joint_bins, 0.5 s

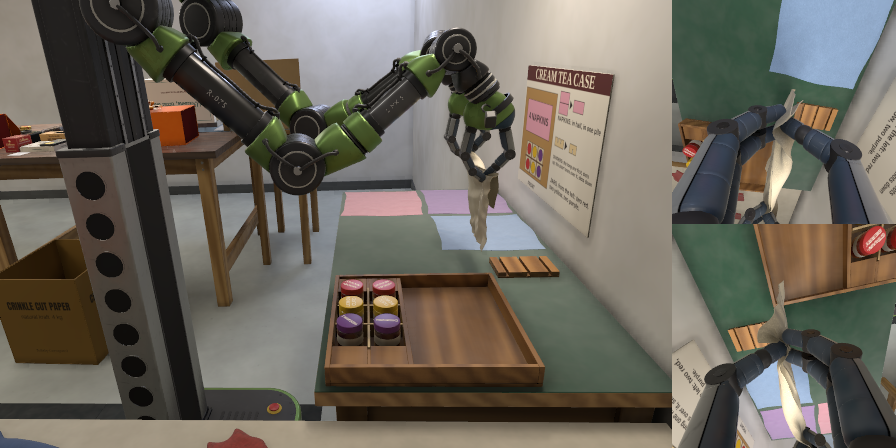R joints -8 37 92 -10 -90 -169, 693 -151 248, 0 -1 -100, -99 11 0, 0, tips 0 -6 142, 12 7 144, -12 6 144. L joints -20 41 84 -16 -88 -160, 695 28 248, 0 0 -100, 100 8 0, 0, tips 0 4 141, 12 -6 144, -12 -7 145. Torso joints 670. Base. Camera 463 -1035 487, -7 93 -35, 100 5 -5

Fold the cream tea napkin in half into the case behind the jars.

129 128 128 130 129 128 0 128 128 128 128 128 128 128 128 128 127 129 126 127 129 129 0 128 128 128 128 128 128 128 128 128 128 114 177 128
